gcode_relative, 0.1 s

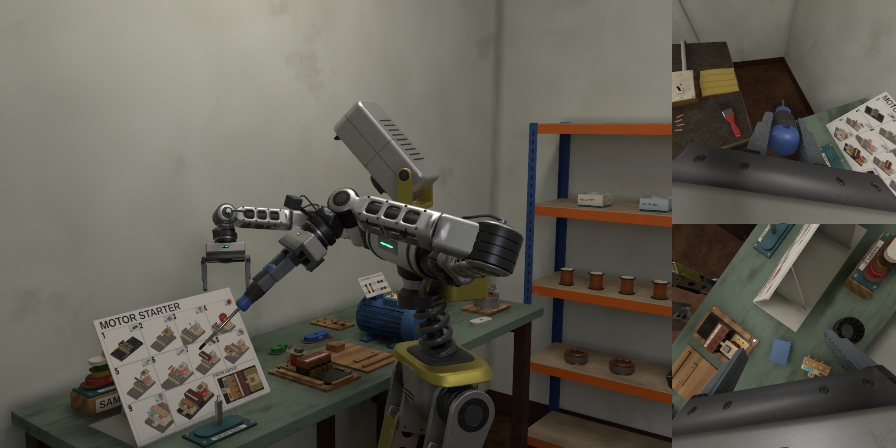R 424 -419 256, 8 44 -89, 98 -18 0, 107. L 483 291 424, 79 0 -61, 0 -100 0, 32. Base. Camera 774 1559 717, -32 -94 -14, -95 32 0

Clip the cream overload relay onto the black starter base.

T1 G91 G1 X3.4 Y-12.4 Z-18.8 A1.5 B-0.3 C-3.7 S107.0
T2 G91 G1 X0.0 Y0.0 Z0.0 A0.0 B0.0 C0.0 S22.7
